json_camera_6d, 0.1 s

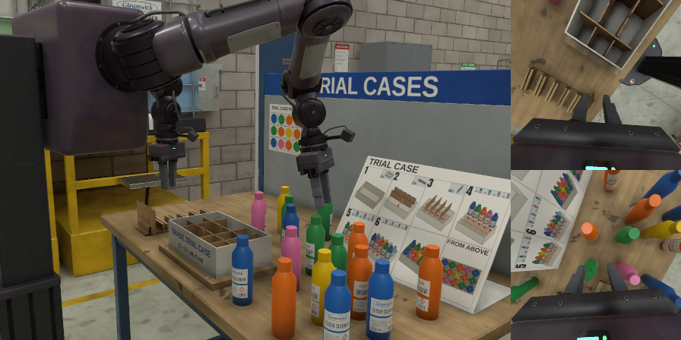R 161 72 1066, 18 98 9, -46 17 -87, 42. L -254 40 1318, 0 98 19, -48 16 -86, 26. Base. Camera 1290, 1 -98 -19
{"right": {"position": [0.161, 0.072, 1.066], "rotation": [0.871, -0.113, -0.478, -0.458, 0.167, -0.873], "gripper": 0.042}, "left": {"position": [-0.254, 0.040, 1.318], "rotation": [0.879, 0.093, -0.467, -0.476, 0.163, -0.864], "gripper": 0.026}, "base": [0.000, 0.000, 0.000]}

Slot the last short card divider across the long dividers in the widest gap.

{"right": {"position": [0.160, 0.072, 1.067], "rotation": [0.871, -0.114, -0.478, -0.458, 0.166, -0.873], "gripper": 0.042}, "left": {"position": [-0.291, 0.045, 1.357], "rotation": [0.794, 0.123, -0.595, -0.608, 0.152, -0.779], "gripper": 0.026}, "base": [0.000, 0.000, 0.000]}
